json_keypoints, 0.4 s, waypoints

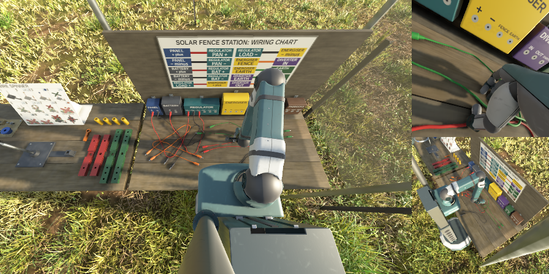R 443 -35 -4, 4 14 -99, 94 -33 0, 14, tips 17 26 106, 17 67 108, 7 43 74. Base. Head 0 64. Camera 2 173 899, 44 0 -90, 0 -100 0
{"arm": {"points": [437.5, -50.9, 114.6, 426.6, -29.0, -4.2, 458.9, -40.3, -4.3], "thumb": [17.0, 26.0, 106.3], "index": [17.3, 67.2, 107.8], "middle": [6.5, 43.2, 74.2]}, "base": [0.0, 0.0, 0.000], "head": [0.001, 1.116]}

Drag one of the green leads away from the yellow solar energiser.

{"arm": {"points": [437.5, -51.0, 114.6, 430.9, -30.8, -4.2, 454.8, -39.2, -4.2], "thumb": [17.9, 30.2, 106.3], "index": [18.1, 58.5, 107.8], "middle": [6.5, 43.3, 73.7]}}
